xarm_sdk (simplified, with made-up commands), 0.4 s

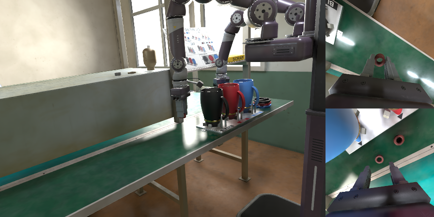R 488 -133 851, 4 -2 -100, 34 94 0, 53. L 306 407 902, 0 0 -100, -34 94 0, 29. Base. Camera -418 1100 1197, 75 -61 -25, -64 -76 -9
right.set_servo_cartesian([488.4, -132.9, 851.0, -179.9, 2.6, 160.4])
right.set_gripper_position(477)
left.set_servo_cartesian([305.8, 407.5, 902.0, 180.0, 0.0, -160.1])
left.set_gripper_position(266)
base.move(0.0, 0.0, 0.0)

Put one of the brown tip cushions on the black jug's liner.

right.set_servo_cartesian([488.5, -133.1, 850.9, -179.9, 2.6, 160.4])
left.set_servo_cartesian([325.2, 319.2, 947.8, 180.0, -0.4, -160.2])
left.set_gripper_position(252)
base.move(0.1, -0.1, 0.0)
